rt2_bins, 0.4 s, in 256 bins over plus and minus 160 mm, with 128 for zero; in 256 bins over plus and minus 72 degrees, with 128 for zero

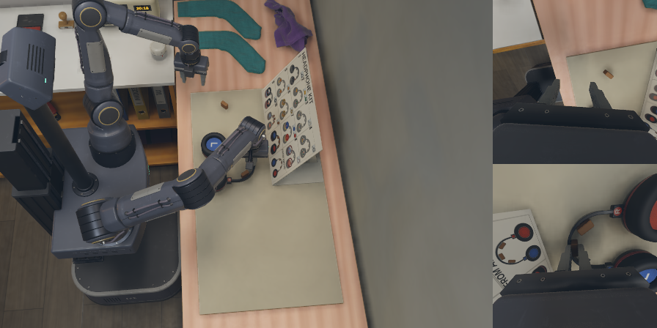R 540 44 42, 1 0 -100, -100 7 -1, 12. L 360 332 143, 0 0 -100, 97 -26 0, 58. Base. Camera 441 -787 1706, 4 44 -90, 100 -8 1

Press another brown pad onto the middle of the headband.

0 128 128 128 128 128 128 202 128 128 128 128 128 128 122 128 128 128
